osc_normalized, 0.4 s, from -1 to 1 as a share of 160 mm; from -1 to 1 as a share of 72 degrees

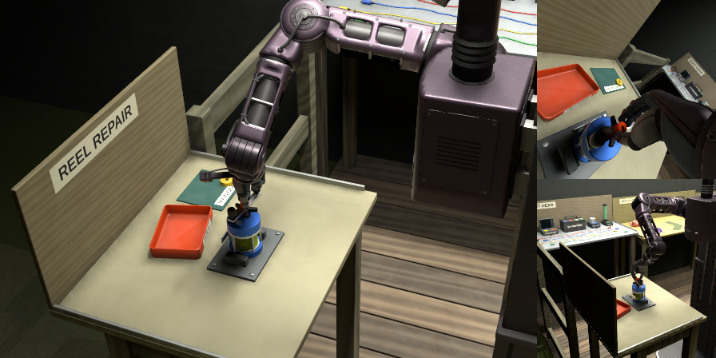R 473 -11 132, 0 0 -100, 44 -90 0, 13, tips 12 27 104, 20 52 105, 6 54 105, -9 34 55, -18 33 50. Base. Camera -99 1067 1075, 35 -73 -59, -92 -39 -6

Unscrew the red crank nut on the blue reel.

[0.004, -0.001, 0.002, -0.003, 0.000, 0.020, 1.00, -0.001, 0.027, -0.007, -0.003, -0.025, -0.008, -0.003, -0.012, -0.004, 0.002, -0.001, -0.020, 0.006, 0.006, -0.015, 0.000, 0.000, 0.000]
